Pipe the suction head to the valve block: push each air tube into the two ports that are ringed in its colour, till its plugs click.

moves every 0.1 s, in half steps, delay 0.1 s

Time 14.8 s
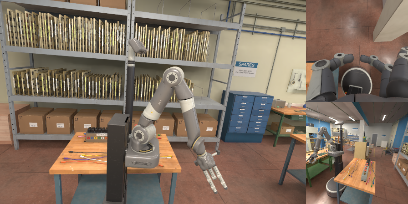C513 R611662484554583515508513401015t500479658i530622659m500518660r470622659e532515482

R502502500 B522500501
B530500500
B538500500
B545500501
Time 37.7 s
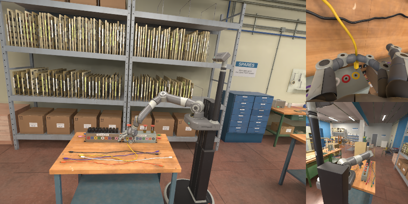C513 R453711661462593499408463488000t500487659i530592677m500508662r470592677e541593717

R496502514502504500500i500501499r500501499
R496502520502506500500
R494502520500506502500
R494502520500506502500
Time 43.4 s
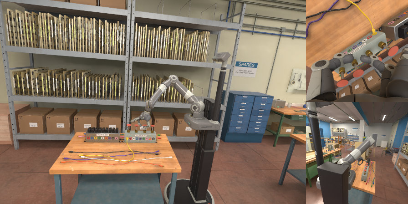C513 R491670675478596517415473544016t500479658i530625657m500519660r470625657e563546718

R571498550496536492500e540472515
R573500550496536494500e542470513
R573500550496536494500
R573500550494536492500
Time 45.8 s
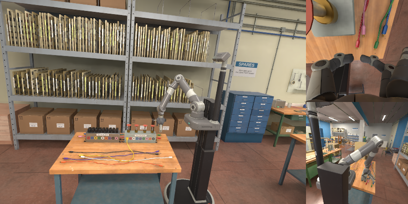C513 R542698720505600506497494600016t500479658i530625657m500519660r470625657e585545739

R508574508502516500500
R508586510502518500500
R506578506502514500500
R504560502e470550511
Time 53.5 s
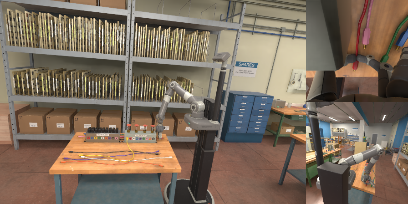C513 R542724724505600505488495599000t500487659i530623658m500509661r470623658e573566745

Ri500492506r500492506
R500502500i500492506r500492506
Rt500515490i500492506m500477484r500492505
R500498498i500492505m500476483r500492505
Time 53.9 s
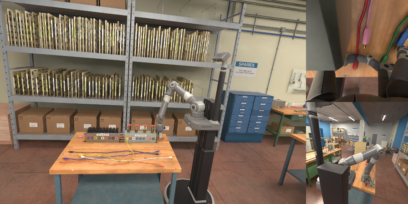C513 R542724724505600505488495599000t500487659i530616664m500509661r470613666e573566745

R500478500t500512492i500492505m500480487r500492505
R500460500t500510494i500492505m500483490r500492505
R502456500t500508495i500492505m500487492r500492505
R502462498i500492504m500486492r500492504
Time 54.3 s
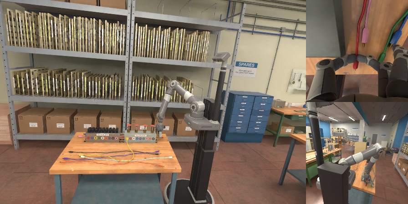C513 R542720724505600505488495599000t500487659i530606671m500509661r470603672e574562744

R500476500t500509494r500495502
Rm500485491
Ri500496502r500498501
Rt500510494m500484490
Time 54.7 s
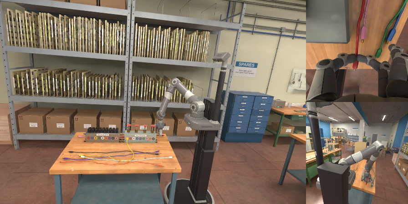C513 R542714724505600505488495599000t500487659i530598675m500509661r470596676e577557743

hold
R500484500m500483490
R500458500502500498500t500511493m500483489e520470492
R498428500510496496500e523444472
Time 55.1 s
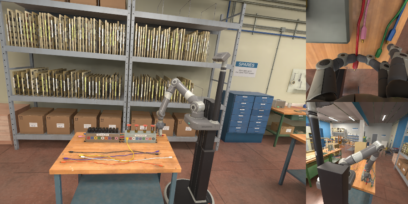C513 R542713724505600505488495599000t500487659i530595677m500509661r470595677e578556743

R498406502518492494500m500482489
R496396500524490495500t500513492m500480487
R496394500528490493500t500514491m500478485
R496394502530490493500t500515490m500476483
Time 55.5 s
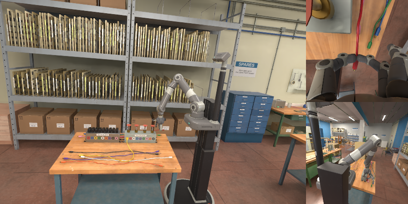C513 R542694724507598518483484597000t500487659i530595677m500509661r470594677e582540732

R494392504530490493500t500516489m500475482e524434420
R494392504530490495500e530442425
R496394504530490495500e532448423
R496394502532492497500e536452423
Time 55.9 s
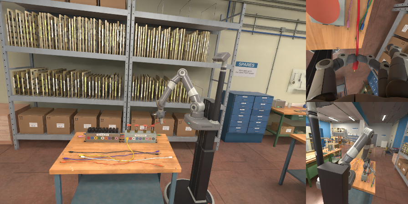C513 R541670725508591540475463590000t500487659i530595677m500509661r470594677e588525714

R496394502532492497500
R496394504530492499500
R496394504530494501500
R496394504532496501500
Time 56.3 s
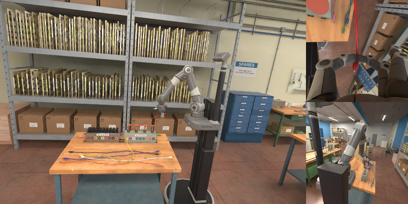C513 R540646726506580560469445577000t500487659i530595677m500509661r470594677e598515697

R496394504532496501500
R496394506530496503500
R496394506530496505500
R498396506530496507500
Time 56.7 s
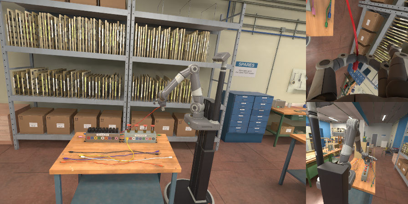C513 R539622728502564577468428561000t500487659i530595677m500509661r470594677e609510684

R496396506528496509500
R496396506528496509500
R496394506528498511500
R488396506528496513500
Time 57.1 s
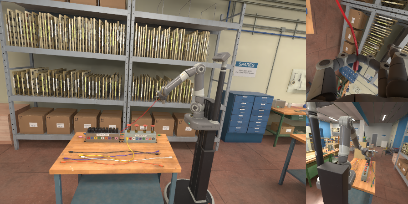C513 R538599729495547588471415544000t500487659i530595677m500509661r470594677e620508674

R478400506526494513500
R464404505522492512500e520500478
R448410505520488514500
R434422505516484514500
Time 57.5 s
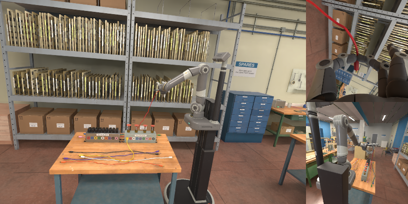C513 R533576730488529595478406526000t500487659i530595677m500509661r470594677e628508668

R420436504512480512500
R410450506508476510500
R402462504506474510500
R400472502504474508500
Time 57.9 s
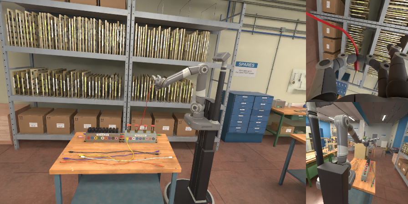C513 R516561731473519594484402516000t500487659i530595677m500509661r470594677e625508670

R398478502502474506500
R396480502500472506500
R396480502500472506500
R396480502500472506500
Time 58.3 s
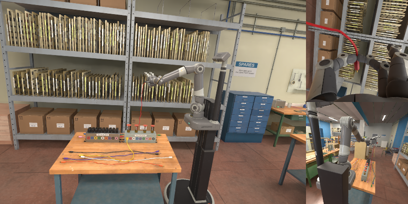C513 R493555732455516588487402512000t500487659i530595677m500509661r470594677e616508677

R394480502500472506500
R394480502500472506500e457512543
R396480502502472506500e457516545
R396480504502472506500e455518545
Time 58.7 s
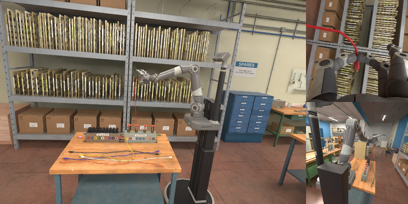C513 R469550732439514578488401509000t500487659i530595677m500509661r470594677e606511686

R394480502500470506500e453522545
R396478502500470506500
R400474502502472506500
R416458502502476504500
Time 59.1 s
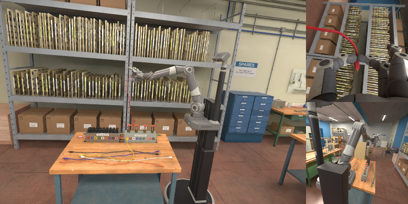C513 R446544732424511564491401507000t500487659i530595677m500509661r470594677e595516696

R442438501500484502500
R472432497500490502500
R492444496
R498458498e502500506
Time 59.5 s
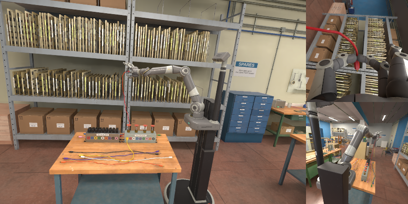C513 R433532733417510555491400505000t500487659i530595677m500509661r470594677e589519700

R498464500
R498466502
R500464500500498502500
R500466498
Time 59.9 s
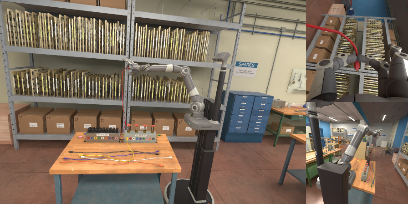C513 R432524733417510555492400505000t500487659i530595677m500509661r470594677e589519700

R500464500
R500460500
R500448500
R500428498
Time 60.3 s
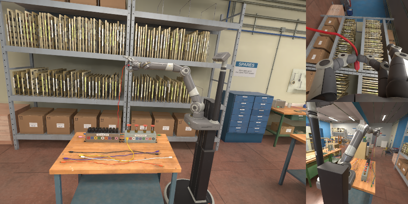C513 R432516732416509554492400505000t500487659i530595677m500509661r470594677e589519700

R500408498
R500396500
R500394500
R500410502
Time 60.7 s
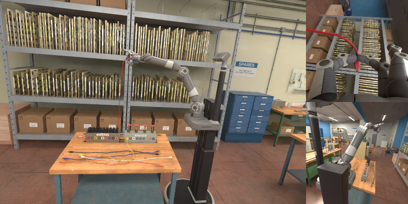C513 R432497732416509554492400505000t500487659i530595677m500509661r470594677e584522700

R500434500
R500460500
hold
hold
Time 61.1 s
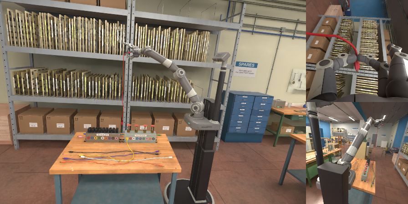C513 R432482732416510554492400505000t500487659i530595677m500509661r470594677e575527698

R502498502500502502500
R500498502
hold
hold
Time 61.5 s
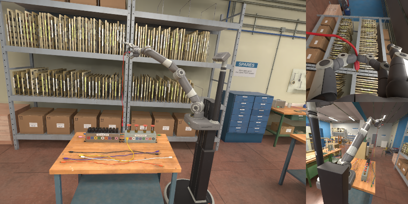C513 R432481732417509554493400505000t500487659i530595677m500509661r470594677e574527697

hold
hold
hold
hold
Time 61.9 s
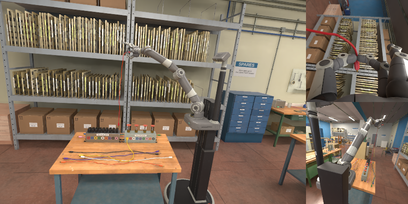C513 R432481732417509554493400505000t500487659i530595677m500509661r470594677e574527697

hold
hold
hold
hold
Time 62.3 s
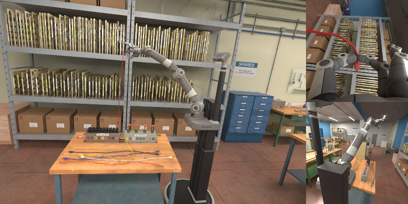C513 R432481732417509554493400505000t500487659i530595677m500509661r470594677e574527697

hold
hold
hold
hold
